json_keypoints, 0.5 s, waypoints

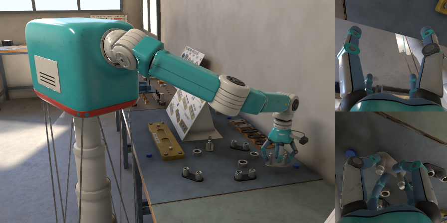R 437 -577 55, -2 -1 -100, -59 81 1, 59, tips 0 -35 123, 13 0 117, 0 37 123, -13 0 117. L 324 228 142, -1 0 -100, 50 -87 -1, 126, tips 0 73 123, 73 0 123, 0 -73 123, -73 0 123. Base. Camera -523 -1038 597, 64 69 -34, 74 -68 -1
{"right": {"points": [439.2, -576.6, 175.1, 460.3, -609.1, 54.9, 413.9, -545.6, 55.3], "thumb": [0.0, -35.3, 123.0], "index": [12.8, 0.0, 116.8], "middle": [0.0, 36.7, 122.9], "ring": [-12.8, 0.0, 116.8]}, "left": {"points": [324.7, 228.0, 262.2, 359.9, 164.8, 141.8, 287.2, 291.5, 142.7], "thumb": [0.0, 72.7, 123.1], "index": [72.8, 0.0, 123.1], "middle": [0.0, -72.8, 123.1], "ring": [-72.8, 0.0, 123.1]}, "base": [0.0, 0.0, 0.000]}

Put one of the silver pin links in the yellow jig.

{"right": {"points": [375.3, -390.3, 203.9, 378.3, -422.2, 83.9, 369.6, -359.1, 83.8], "thumb": [0.0, -16.4, 117.0], "index": [12.6, 0.0, 116.4], "middle": [0.0, 10.2, 114.0], "ring": [-12.6, 0.0, 116.4]}, "left": {"points": [324.6, 228.1, 262.4, 359.8, 164.9, 142.0, 287.2, 291.6, 142.8]}}
